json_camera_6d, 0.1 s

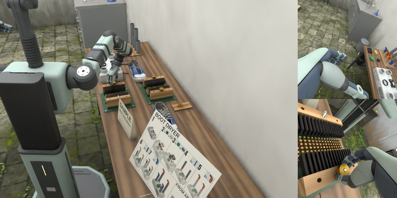R -235 -112 1653, 0 81 58, -65 44 -62, 22, tips 12 23 104, 20 57 105, 5 59 105, -8 34 55. L -819 -427 1466, 84 14 52, 50 15 -85, 81, tips 13 10 103, 18 -89 104, 3 -89 105, -11 -90 102. Base. Camera 967, 1 -81 -59
{"right": {"position": [-0.235, -0.112, 1.653], "rotation": [0.759, 0.378, -0.531, -0.651, 0.441, -0.618], "gripper": 0.022, "thumb": [0.012, 0.023, 0.104], "index": [0.020, 0.057, 0.105], "middle": [0.005, 0.059, 0.105], "ring": [-0.008, 0.034, 0.055]}, "left": {"position": [-0.819, -0.427, 1.466], "rotation": [0.203, -0.978, -0.058, 0.500, 0.154, -0.852], "gripper": 0.081, "thumb": [0.013, 0.010, 0.103], "index": [0.018, -0.089, 0.104], "middle": [0.003, -0.089, 0.105], "ring": [-0.011, -0.090, 0.102]}, "base": [0.000, 0.000, 0.000]}

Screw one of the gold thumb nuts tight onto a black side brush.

{"right": {"position": [-0.236, -0.112, 1.652], "rotation": [0.586, 0.474, -0.657, -0.811, 0.343, -0.475], "gripper": 0.006, "thumb": [0.016, 0.054, 0.090], "index": [0.018, 0.039, 0.099], "middle": [0.004, 0.043, 0.099], "ring": [-0.008, 0.033, 0.052]}, "left": {"position": [-0.819, -0.426, 1.466], "rotation": [0.203, -0.977, -0.057, 0.500, 0.154, -0.852], "gripper": 0.081, "thumb": [0.013, 0.010, 0.103], "index": [0.018, -0.089, 0.104], "middle": [0.003, -0.089, 0.105], "ring": [-0.011, -0.090, 0.102]}, "base": [0.000, 0.000, 0.000]}
